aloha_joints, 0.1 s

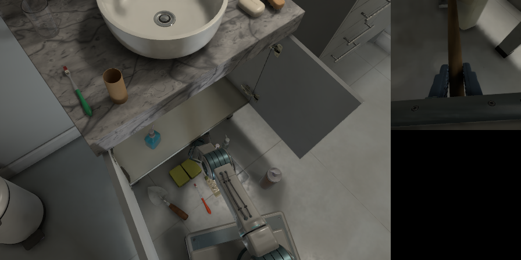R joints -9 96 -2 63 43 -40 -39, 766 3 71, 78 -33 -53, -16 -93 34, 21. Torso joints 26. Camera 128 266 1496, 41 -15 -90, -24 -97 5
[-0.161, 1.669, -0.029, 1.102, 0.743, -0.702, -0.677, 0.19, 0.026]

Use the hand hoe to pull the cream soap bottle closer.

[-0.192, 1.631, -0.011, 1.179, 0.827, -0.750, -0.695, 0.00, 0.026]
